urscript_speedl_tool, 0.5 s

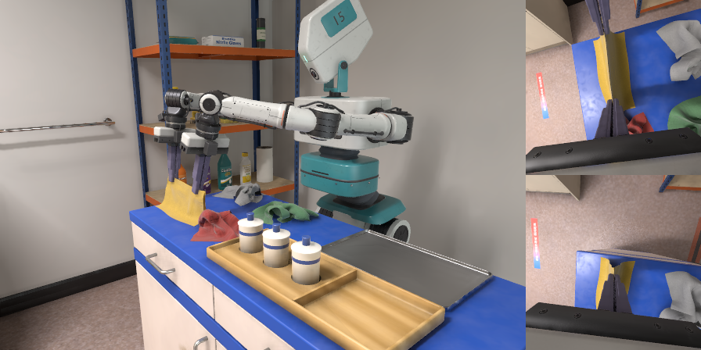R -301 308 1228, -10 99 -7, 80 12 58, 2. L -196 305 1079, -23 97 11, 81 12 58, 2. Base. Camera 404, 0 24 97, 100 1 0

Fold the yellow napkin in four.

speedl(in_tool([-0.001, -0.038, -0.057, 0.18, 0.01, 0.00]), a=5) # right
rq_move(255) # right
speedl(in_tool([0.013, -0.038, -0.057, 0.16, 0.00, 0.04]), a=5) # left
rq_move(255) # left
set_base([0.000, 0.000, 0.000])
